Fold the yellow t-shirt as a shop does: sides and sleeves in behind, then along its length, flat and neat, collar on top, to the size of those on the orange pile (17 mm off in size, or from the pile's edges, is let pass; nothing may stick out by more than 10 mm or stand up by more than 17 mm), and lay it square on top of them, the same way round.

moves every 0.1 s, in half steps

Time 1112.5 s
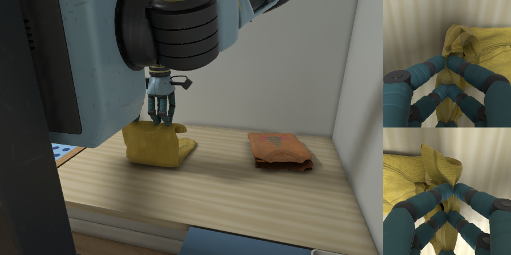C523 R479577441500600501472501404000t519499631i519514631m481507633r481493633e541491406 L453576448500600501529499596000t519507631i519492633m481497632r481506632e377514452

R489508460 L490510462
R486510457 L489512457
R486512455499500501500 L486512455497500500500
R486516455 L486518452
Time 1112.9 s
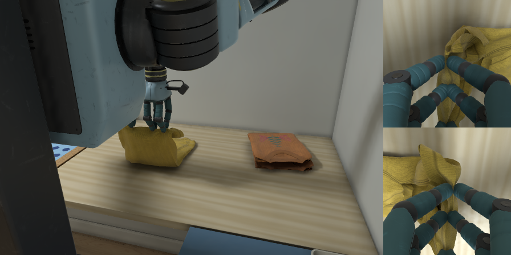C523 R477579434500600501472501404000t519499631i519514631m481507633r481493633e541491406 L451579441500600500529500596000t519507631i519492633m481497632r481506632e376515452

R486522452 L486522452500500500500
R488530450500500500500 L488532450
R486538449501500499500 L486538449
R486544449 L486544449
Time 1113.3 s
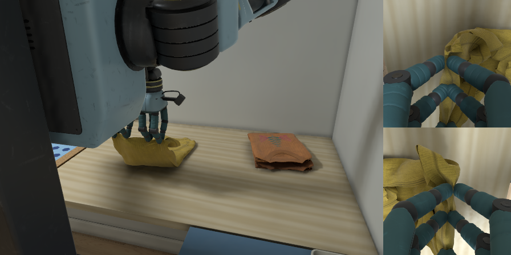C523 R474584426500600501472501404000t519499631i519514631m481507633r481493633e540493407 L448584433500600501528499596000t519507631i519492633m481497632r481506632e375518452

R485546450e479514518 L485544450501500499500
R486546452503500500500 L486546452
R488546453 L486546455
R488544456 L488544456503500500500
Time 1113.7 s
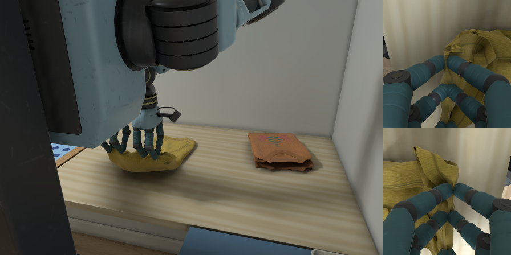C523 R472591419501600502472502404000t519499631i519514631m481507633r481493633e536496410 L446591426501600502528498596000t519507631i519492633m481497632r481506632e375522451

R489544457 L488544459
R489542460 L490542462
R490540465501500499500 L490540465e509518497
R490536467 L490536467
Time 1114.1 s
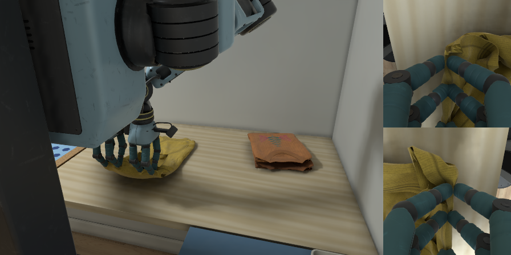C523 R470600411501600503472503404000t519499631i519514631m481507633r481493633e533501413 L444600419501600503528497596000t519507631i519492633m481497632r481506632e377527450

R492532469 L492532469501500499500
R492528472 L493528473
R493526476 L493526476
R495524477 L495524477
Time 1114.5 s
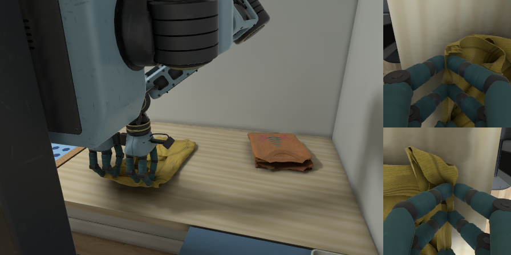C523 R469605407501600503472503404000t519499631i519514631m481507633r481493633e530506415 L443605415501600504528496596000t519507631i519492633m481497632r481506632e378530449

R496522482 L495522480
R496518482 L496518482
R496516484501500501500 L496516484
R497510489 L497510489
